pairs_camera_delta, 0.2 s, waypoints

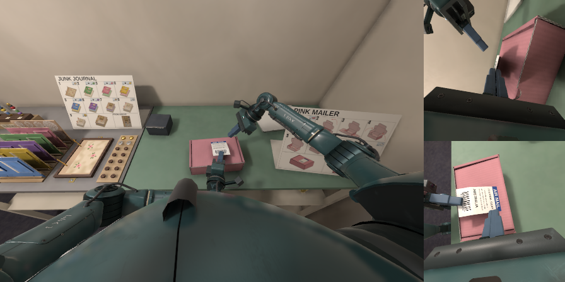R 89 -30 660, -58 57 58, -11 -76 63, 0. L 41 61 621, 18 -66 73, 1 74 67, 0. Base. Head -9 50. Camera 627, 0 -64 -77

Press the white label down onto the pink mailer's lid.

R: position x=-40 y=+14 z=+20 rotation rx=+0.2 ry=+0.1 rz=+0.1 | L: position x=-1 y=+8 z=+11 rotation rx=-0.1 ry=+0.5 rz=+0.5 grip=-1 | base forward=+0 left=+1 turn_left=-0.1 | head pan=-0.1 tilt=+0.0
